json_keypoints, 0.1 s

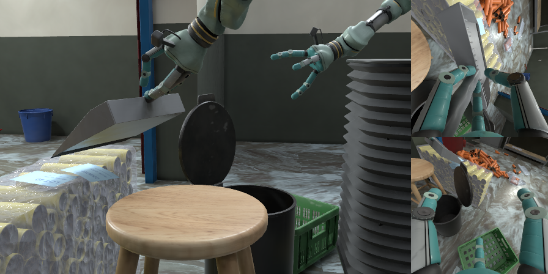R 408 -401 669, 84 35 -42, 25 -93 -27, 142, tips 0 -82 147, 71 41 147, -71 41 147. L 708 75 655, 71 -18 -68, 70 4 71, 23, tips 0 19 147, 19 -6 148, -13 -14 148. Camera 447 928 722, 17 -97 -19, -99 -17 0
{"right": {"points": [307.4, -442.8, 718.8, 387.9, -325.7, 690.5, 428.6, -476.5, 647.0], "thumb": [0.0, -81.8, 146.7], "index": [70.7, 40.8, 146.7], "middle": [-70.7, 40.8, 146.7]}, "left": {"points": [623.1, 96.6, 737.5, 722.9, 76.0, 670.6, 693.0, 74.5, 640.1], "thumb": [0.0, 19.3, 146.7], "index": [18.7, -6.4, 148.2], "middle": [-12.9, -14.1, 147.8]}}

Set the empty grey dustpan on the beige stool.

{"right": {"points": [307.3, -443.1, 718.7, 387.8, -326.1, 690.4, 428.4, -477.0, 647.1]}, "left": {"points": [564.9, 117.4, 729.2, 664.3, 115.3, 660.6, 646.3, 110.3, 640.3], "thumb": [0.0, 19.2, 146.7], "index": [-1.0, -4.9, 140.0], "middle": [4.2, -6.1, 138.9]}}
